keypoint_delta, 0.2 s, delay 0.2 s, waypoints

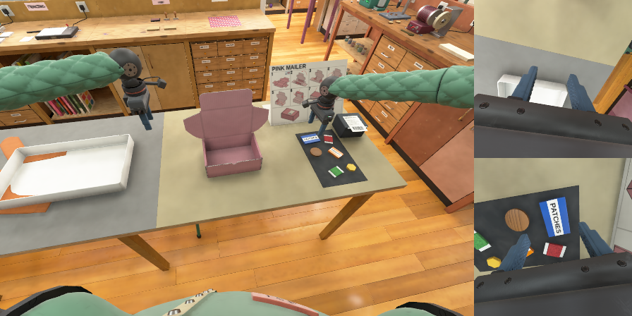R 375 654 729, -1 100 0, -25 0 97, 80. L -326 494 579, 1 100 -4, 19 -4 -98, 50. Base. Head 2 50. Camera 750, 0 77 63, 100 0 0

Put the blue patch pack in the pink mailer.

R500538508498500503502501495 L500500499501499502500499502 B500500499
